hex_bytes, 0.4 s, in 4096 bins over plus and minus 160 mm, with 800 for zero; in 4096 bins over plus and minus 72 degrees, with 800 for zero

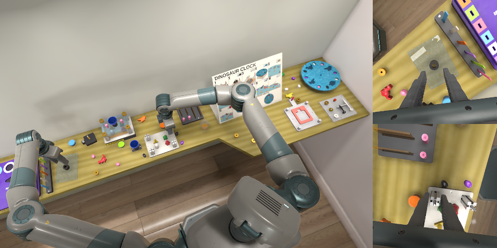R -124 1138 569, 0 100 0, 33 0 -94, 28. L -648 1106 385, 0 100 0, -98 0 18, 42. Base. Camera 2041, -3 88 47, 100 3 0

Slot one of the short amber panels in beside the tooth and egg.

8627C96007FE80275AC72800800800800800800ABA800800800
